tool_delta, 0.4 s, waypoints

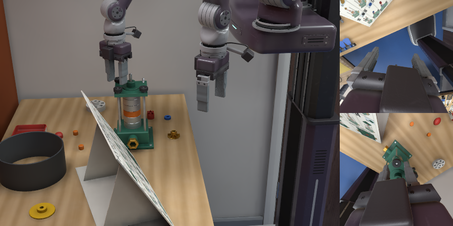R -175 605 1504, 0 100 -1, -81 1 58, 42. L 106 541 1196, 0 100 0, 50 0 87, 94. Base. Camera 855, 0 44 90, 100 1 0

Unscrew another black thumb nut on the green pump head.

R500501532 L500500500 B500500500
